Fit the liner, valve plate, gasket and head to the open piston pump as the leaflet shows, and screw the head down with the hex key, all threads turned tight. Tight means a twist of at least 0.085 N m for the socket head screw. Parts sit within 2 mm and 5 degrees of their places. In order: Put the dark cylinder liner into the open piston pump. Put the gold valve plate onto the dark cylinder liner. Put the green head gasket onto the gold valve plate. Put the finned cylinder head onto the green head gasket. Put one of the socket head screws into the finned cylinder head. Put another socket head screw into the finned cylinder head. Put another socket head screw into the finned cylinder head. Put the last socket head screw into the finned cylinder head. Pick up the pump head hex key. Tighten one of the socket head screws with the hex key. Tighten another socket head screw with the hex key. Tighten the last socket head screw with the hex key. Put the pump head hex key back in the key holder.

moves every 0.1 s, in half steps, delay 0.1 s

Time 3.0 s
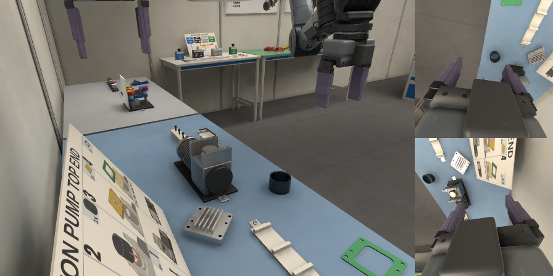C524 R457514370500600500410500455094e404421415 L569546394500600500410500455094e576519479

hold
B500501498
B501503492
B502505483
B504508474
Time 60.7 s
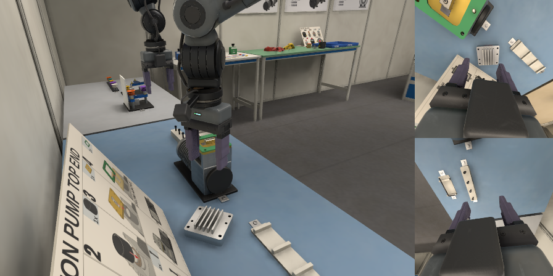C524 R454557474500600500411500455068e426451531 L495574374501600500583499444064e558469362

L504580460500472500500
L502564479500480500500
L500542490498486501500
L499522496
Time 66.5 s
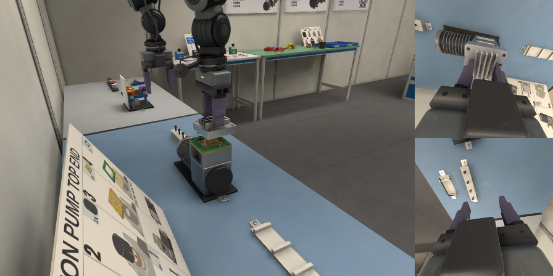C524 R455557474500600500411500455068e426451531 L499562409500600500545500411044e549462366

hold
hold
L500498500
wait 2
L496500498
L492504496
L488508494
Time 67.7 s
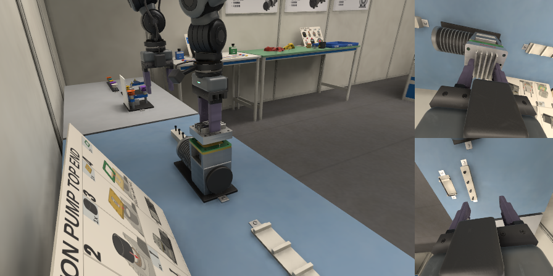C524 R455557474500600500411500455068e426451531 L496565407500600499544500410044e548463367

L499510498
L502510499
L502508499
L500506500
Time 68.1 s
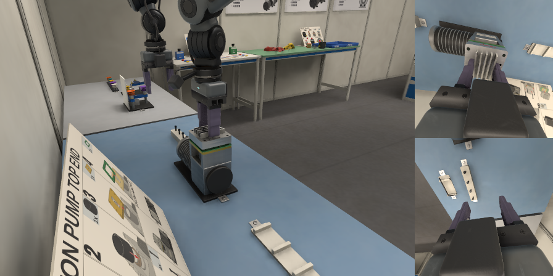C524 R455557474500600500411500455068e426451531 L496568407500600499544499410044e548465368

L498504501
hold
hold
hold
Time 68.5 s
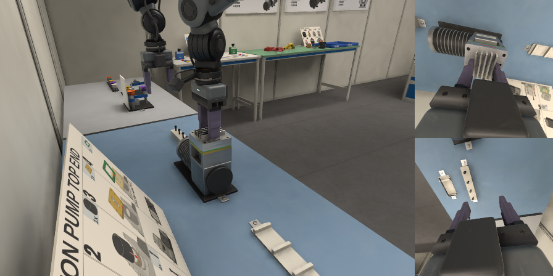C524 R455557474500600500411500455068e426451531 L496569407500600500544500410044e548465368

L500502500500500500514
hold
hold
hold
hold
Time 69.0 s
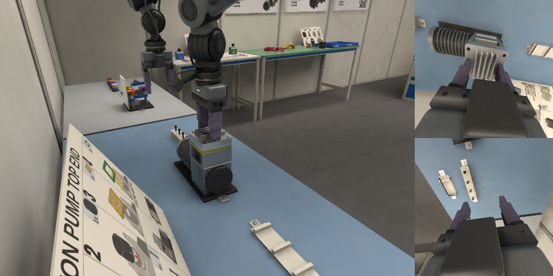C524 R454557474500600500411500455068e426451531 L496569407500600500544500410058e548466368

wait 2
R509514499500500500460 L500490500500498500500
R521530495500500500460 L502480499500494500500
R535552490500500500460 L508470494502480503500
R545570487 L517462493506464505500
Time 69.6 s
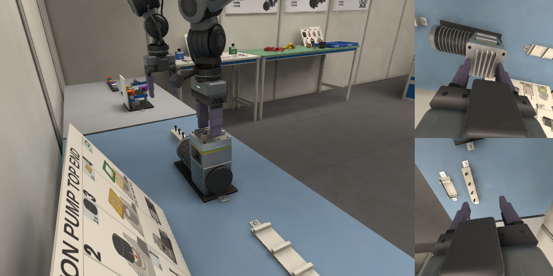C524 R457561473500600500411500455068e425453529 L496566407499600500548500412058e548465368

R556584485e500552431 L528460487510446507500
R557588486500500500474e507566438 L539464482513432508500
R552586487e514576455 L548470478517426507500
R546582489e518570463 L551478478519424506500
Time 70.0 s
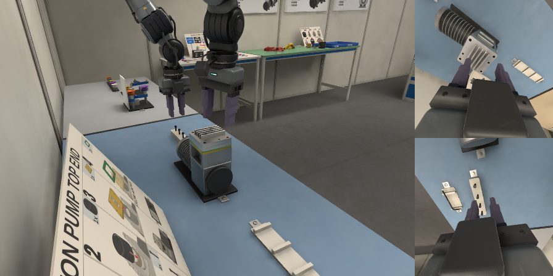C524 R469580470500600501411500455028e425465515 L503558404492599506580510441058e561463359

R531562492e516548471 L552484477522422504500
R518540497e512528482 L553484474524424502500
R507520500 L553488474526424501500
R503506500 L554490476526424499500
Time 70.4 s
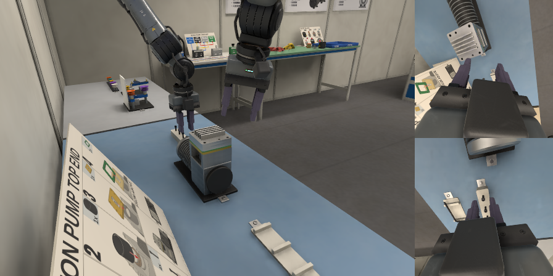C524 R475592469500600500411500455026e429476508 L515554399482597516598518498058e584466351

L555490477528426497500e611500494
L556492475530428498500e613494503
L557494474533428494500
L556494475534428493500
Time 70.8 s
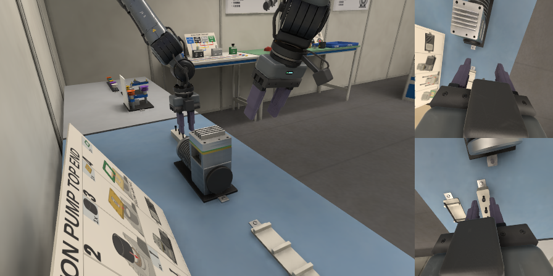C524 R475592469500600500411500455026e429477508 L527552393473593524583510555058e609466349

L554494476536430492500
L556496475537432490500
L555496473539432489500
L556498475542432487500
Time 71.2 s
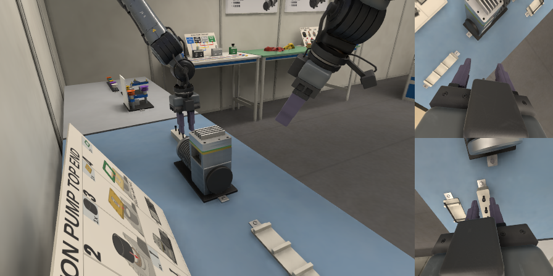C524 R475592469500600500411500455026e429477508 L540550388464588532542485589058e632465354

L556500475544434486500
L557500476543436484500
L557502476544438483500
L554506476547440483500
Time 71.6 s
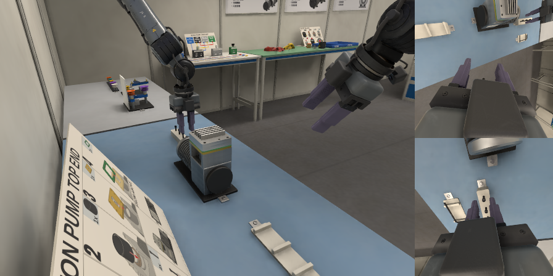C524 R475592469500600500411500455026e429477508 L552550382455580539492453588058e648460362

L550512481548444481500
L542516487543448481500
L527516493534462485500
L515514497523476491500
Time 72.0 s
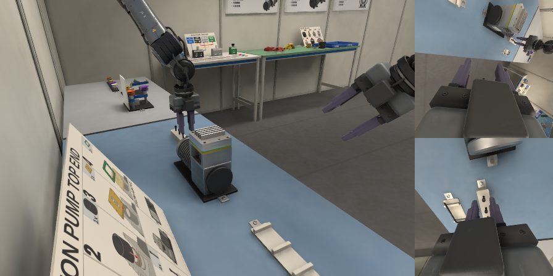C524 R475592469500600500411500455026e429477508 L563553378448573545453432556058e656456367

L503508500509488496500
L501504502
L501500502500500500500
L500500500
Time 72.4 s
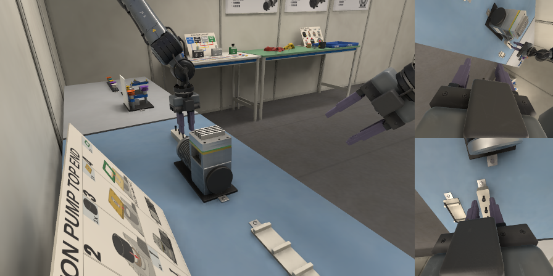C524 R475592469500600500411500455026e429477508 L564554378447571546447429547058e656457368

hold
R500504500500502500500
R500510500
R502516499
R503520500
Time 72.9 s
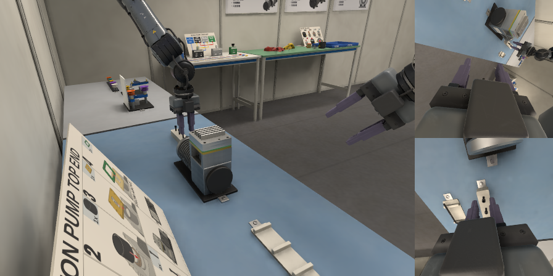C524 R475593469500600500410500456026e429477508 L564554378447571546447429547058e656457368

R501522502
R501522502
R500516500
R500510500
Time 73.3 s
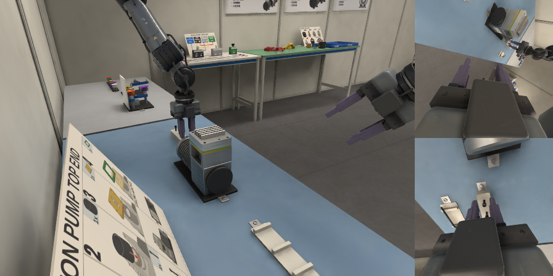C524 R476598469500600500410500456026e430480507 L564554378447571546447429547058e656457368

hold
hold
R499500498498500501473
hold
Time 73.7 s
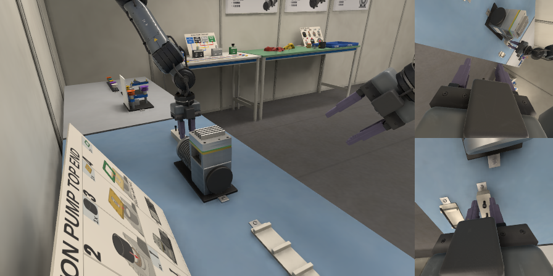C524 R476599469500600500410500456026e431481507 L564554378447571546447429547058e656457368

hold
hold
hold
hold
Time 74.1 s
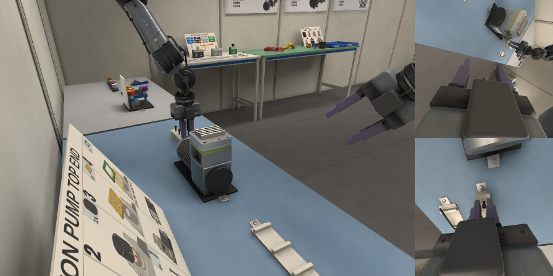C524 R475599469499600500410499455015e431481507 L563554378447571546447429547058e656457368

hold
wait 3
R500492500
R500482500
R500468500
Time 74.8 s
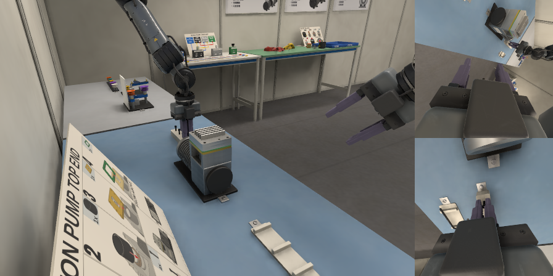C524 R475599469500600500410499455009e431481507 L564554378447571546447429547058e656457368

R501458502e490476503
R502448496e487470499
R503440488e489470495
R506434471502500499500e492470479
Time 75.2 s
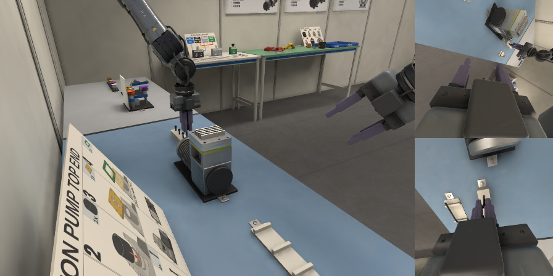C524 R476591469499600499410499455009e428476508 L564554378447571546447429547058e656457368

R511430453e494470457
R515430435e499470437
R518434423
R522440415
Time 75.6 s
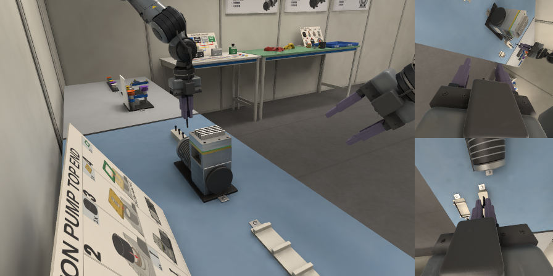C524 R478574459500600500410500456009e427469500 L563554378447571546447429547058e656457368

R523444412
R522448410
R522450408e527458414
R523454405e531446413
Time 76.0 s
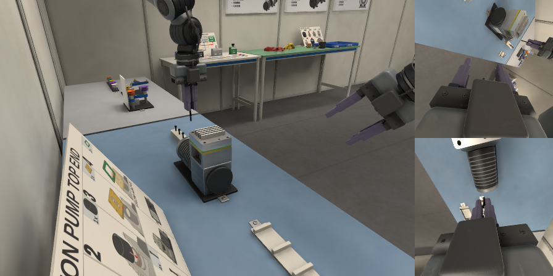C524 R483562440500600500410500456009e431464482 L564554378447571546447429547058e656457368

R522458403e536458423
R524462404e542472428
R524468404498500501500e547470429
R523478402e553466430
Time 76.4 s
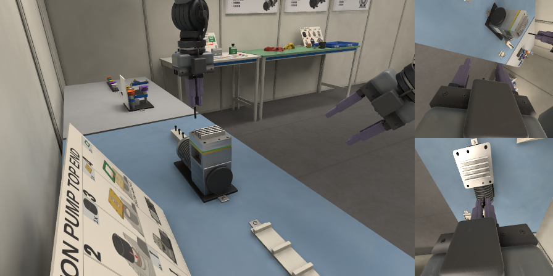C524 R488552419500600500410500456009e439455465 L564554378447571547447429547058e656457368

R521492406e557480435
R518510423
R514526443
R508528470
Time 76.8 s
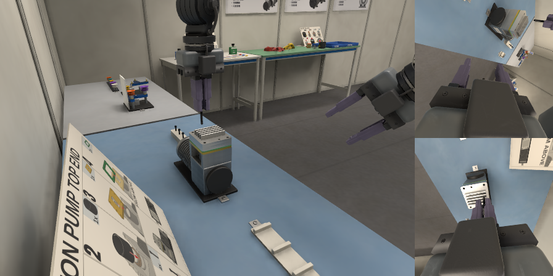C524 R492550399500600500410500456009e451451451 L563554378447571546447429547058e656457368

R502520489
R500512497
R500504500
R500500500
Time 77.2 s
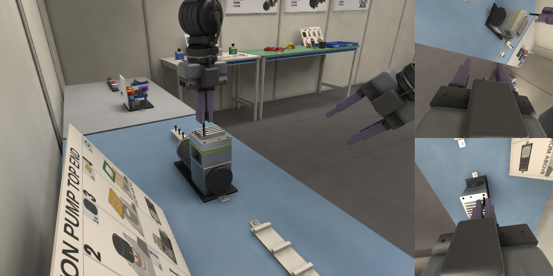C524 R493555394499600499410499456009e455454448 L563554378447571546447429547058e656457368

hold
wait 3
R500504500
R500510500
R501516502
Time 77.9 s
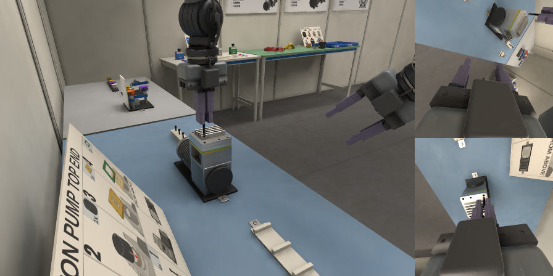C524 R493555394499600499410499456009e455454448 L563554378447571546447429547058e656457368

R501518502501500502500
R498518501
R497514500
R500510500
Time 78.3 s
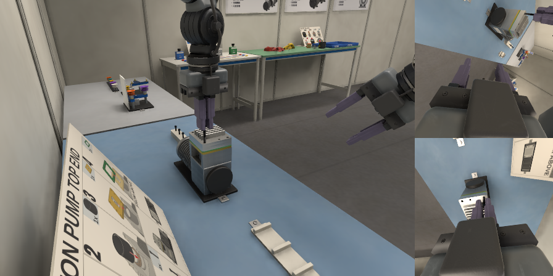C524 R493559395499600500410499456009e456457447 L564554378447571546447429547058e656457368

hold
R500502500
hold
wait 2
R500504500
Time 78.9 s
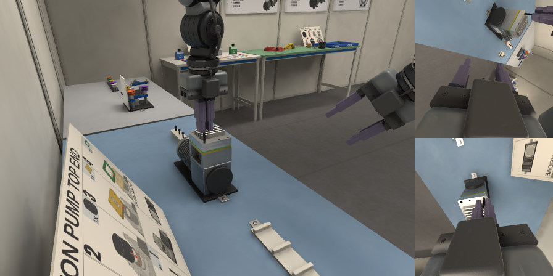C524 R493560395499600500410499456009e456457447 L564554378447571546447429547058e656457368

R500510500
R500516500
R500520500
R500520500
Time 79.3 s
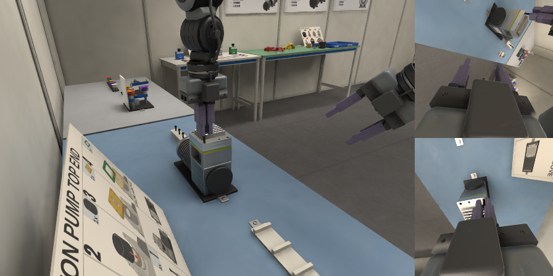C524 R493562395499600500410499456009e456459447 L564554378447571546447429547058e656457368

R500516500
R500512500
R500510500
R500508500
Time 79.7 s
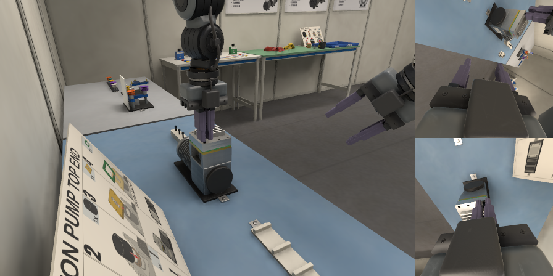C524 R493566395499600500410499456009e457461447 L564554378447571546447429547058e656457368

R500504500
hold
hold
R500502500
R500506500
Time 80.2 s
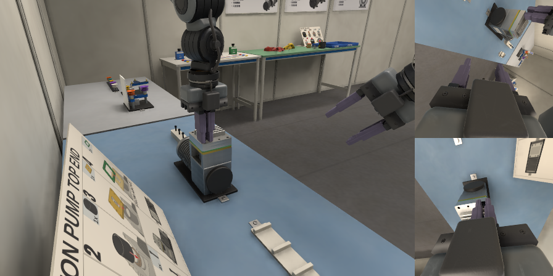C524 R493567395499600500410499456009e457462447 L564554378447571546447429547058e656457368

R500506500
R499504498
R499502498
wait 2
R499500498500500500511
R498500501
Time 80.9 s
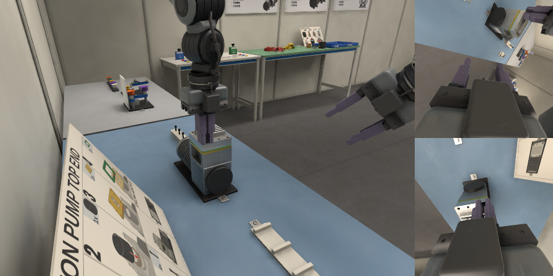C524 R494568395499600500410499455009e458463447 L564554378447571546447429547058e656457368

hold
hold
hold
hold
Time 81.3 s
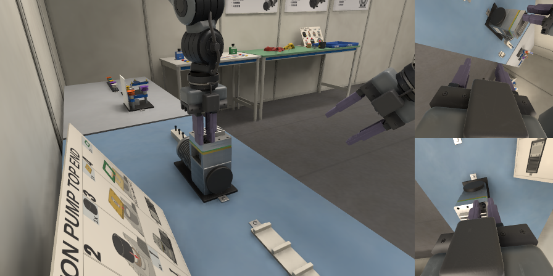C524 R493568395499600500410499455020e457463447 L564554378447571546447429547058e656457368

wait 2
R500492500
R500482503e496480498
R496470515e483472507
R492462533500500500506
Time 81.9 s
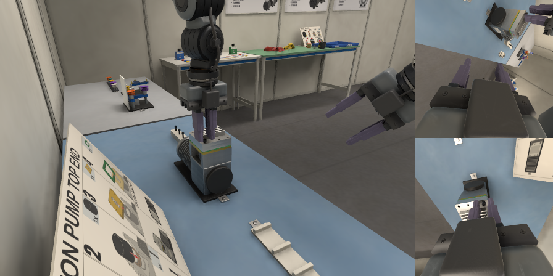C524 R493565395499600500410499455020e457461447 L564554378447571546447429547058e656457368

R485466558
R480478578
R475494592
R474508598
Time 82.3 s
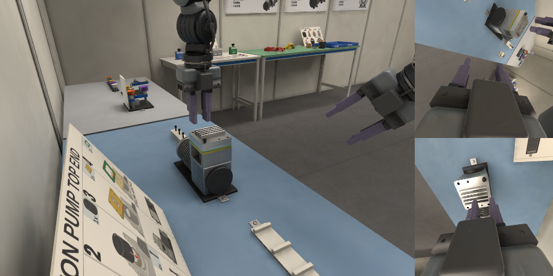C524 R490559409499600499410498455026e447456455 L563554378447571546447429547058e656457368

R474518598502500499500
R476522596e458506565
R473526596e460506568
R475530595e464510570
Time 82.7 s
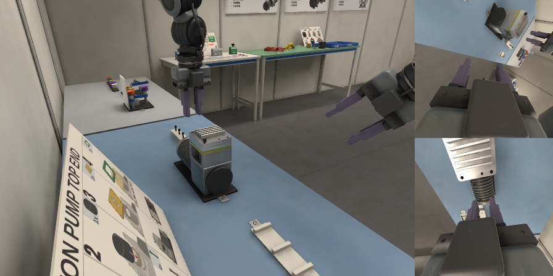C524 R484563431499600500411499455026e436457469 L564554378447571546447429547058e656457368

R475534595e468516575
R475536592e470516578
R477540591e475522582
R477544588e478536600
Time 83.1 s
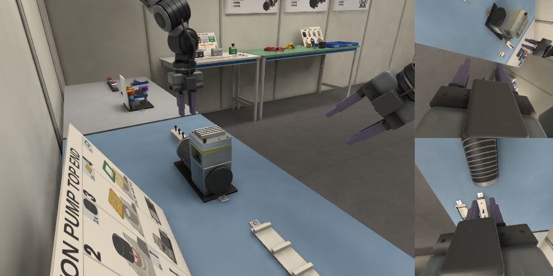C524 R478571451499600500410499455026e429460486 L564554378447571546447429547058e656457368

R477548588e487542608
R478554582499500498500e497540608
R480558571e505536593
R483558559500500500500e510536576
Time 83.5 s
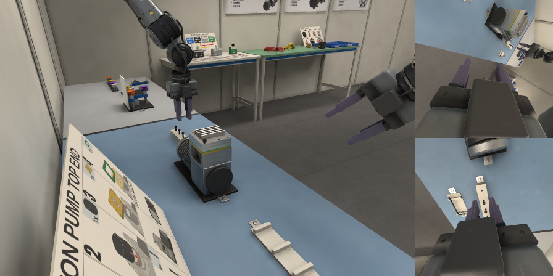C524 R473582470500600500410500455026e426468508 L563554378447571546447429547058e656457368

R491548539e512530548
R494534522
R496516508
hold
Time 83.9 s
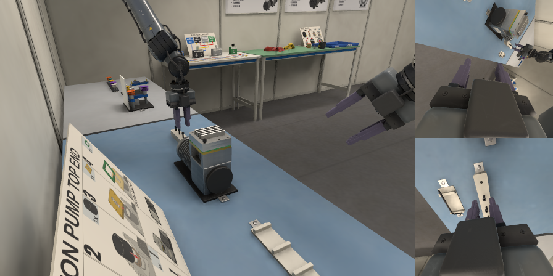C524 R471591478500600500411500455026e428474519 L564554378447571546447429547058e656457368

hold
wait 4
R500506500
R500512500
R502518499
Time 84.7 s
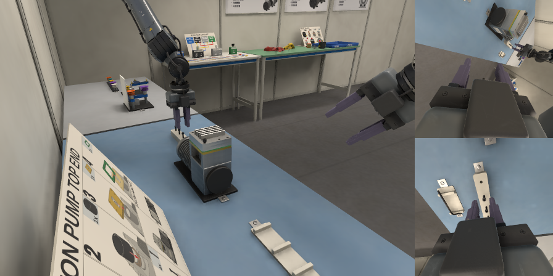C524 R471592478500600500411500455026e428475520 L563554378447571546447429547058e656457368

R500522497
R499524498
R498524501
R500516500
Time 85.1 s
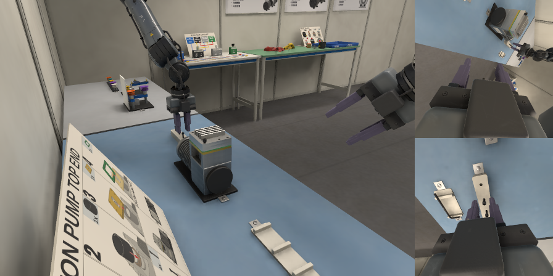C524 R471597478500600500410500455026e429477518 L564554378447571546447429547058e656457368

R502510499
hold
hold
R498500501500500500474
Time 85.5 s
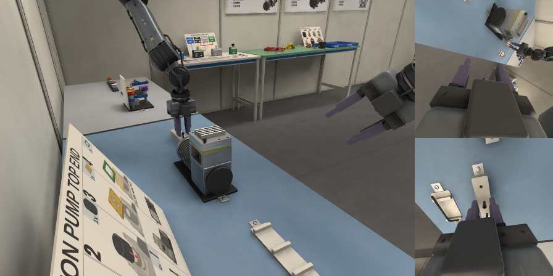C524 R471599477500600500411500455026e430479517 L564554378447571546447429547058e656457368

hold
hold
hold
hold
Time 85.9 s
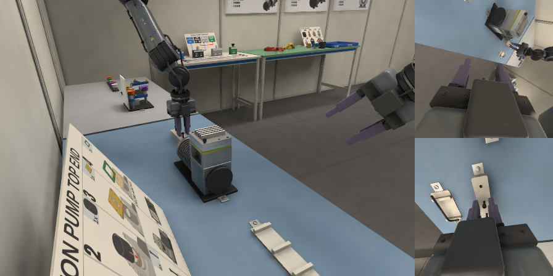C524 R471599478500600500411500455015e430479518 L564554378447571546447429547058e656457368

hold
hold
hold
R500492500
R500484500
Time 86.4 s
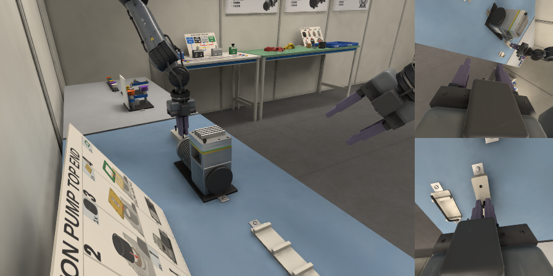C524 R471599478500600500411500455009e430479518 L564554378447571546447429547058e656457368

R500472500
R502460499
R501450494
R503444490e490472497
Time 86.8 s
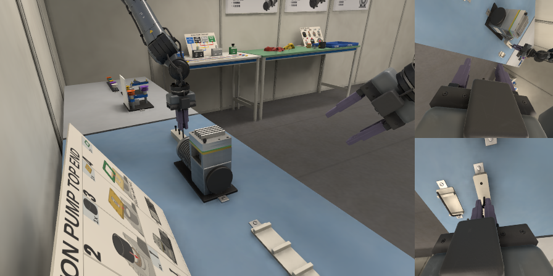C524 R471592477500600500411500455009e429476520 L564554378447571546447429547058e656457368

R510436476
R518432460
R528434443
R534440431
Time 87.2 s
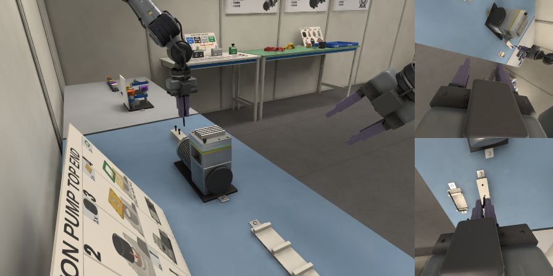C524 R474577471500600500411500455009e427470517 L563554378447571546447429547058e656457368

R538444423e504484399
R539448420
R539450418
R541454416e525470394
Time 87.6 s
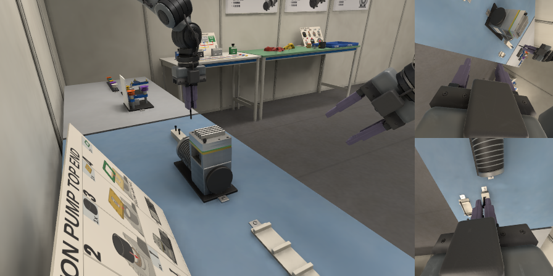C524 R482565454500600500411500455009e427467496 L563554378447571546447429547058e656457368

R541458414e529456393
R540460415e536450400
R541462414e541452409
R543464412e546462417
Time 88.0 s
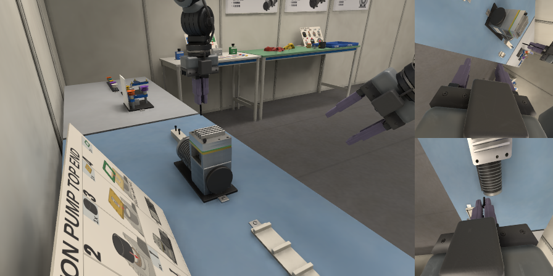C524 R491556435500600500411500455009e434459474 L563554378447571546447429547058e656457368

R543468412e547476429
R543474412e555462429
R543486412e560468432
R540498415e562490438
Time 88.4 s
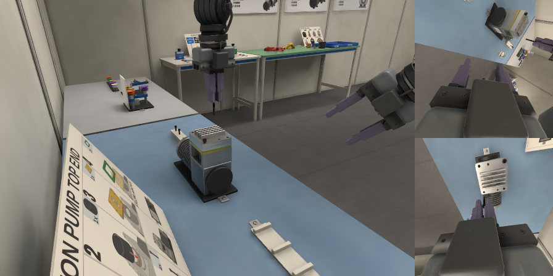C524 R501549416500600500411500455009e445451456 L563554378447571546447429547058e656457368

R533516432
R524526451
R513528473
R505520489
